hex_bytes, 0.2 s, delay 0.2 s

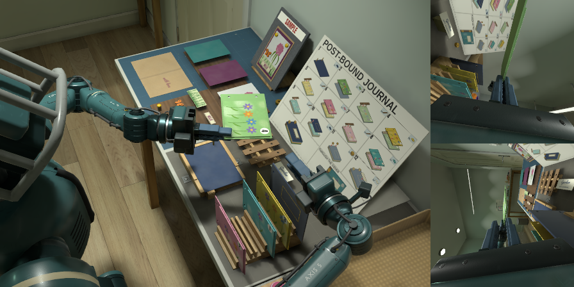R 168 775 707, -45 3 89, 25 96 9, 18. L 29 790 810, 99 1 -11, 1 -100 1, 3. Base. Camera 1021, 0 71 70, 100 0 0

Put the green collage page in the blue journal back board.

76C82E6F9787798553D6F8266CB77A7DF8F07D3FFF800800800
